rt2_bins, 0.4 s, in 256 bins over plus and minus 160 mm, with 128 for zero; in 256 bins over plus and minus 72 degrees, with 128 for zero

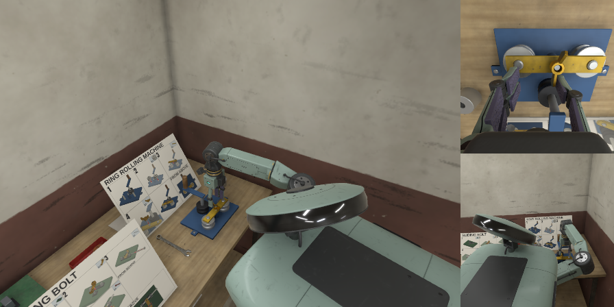R 652 -226 932, -1 0 -100, -20 98 1, 56. Base. Camera -46 448 1843, 55 -61 -57, -74 -67 0

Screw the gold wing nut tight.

0 102 106 127 128 127 128 137 128 128 128
